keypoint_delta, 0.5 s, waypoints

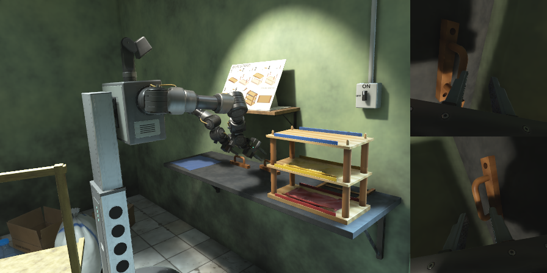R 308 466 1675, 69 64 33, -58 77 -28, 35. L 184 467 1849, 62 65 44, 53 -76 37, 36. Base. Camera 1368, -1 19 98, 100 6 0

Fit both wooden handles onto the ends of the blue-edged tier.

R523521511499501499499501499 L490521481500499499500500499
